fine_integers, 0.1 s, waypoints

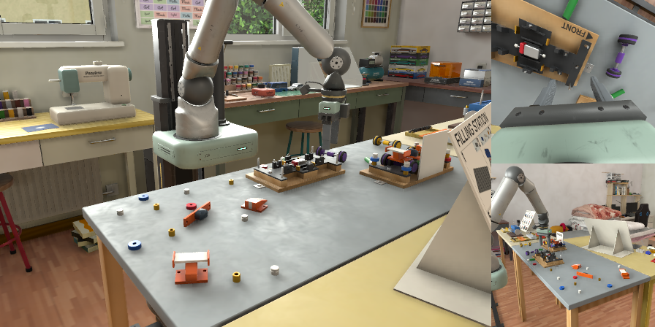R 458 201 87, 0 0 -100, -44 90 0, 67. Camera 1189 -623 373, -77 56 -31, 58 81 0
45809,20078,8741,7142,-30583,48,6719

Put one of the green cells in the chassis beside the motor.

47273,29050,8387,11802,-29135,39,6319
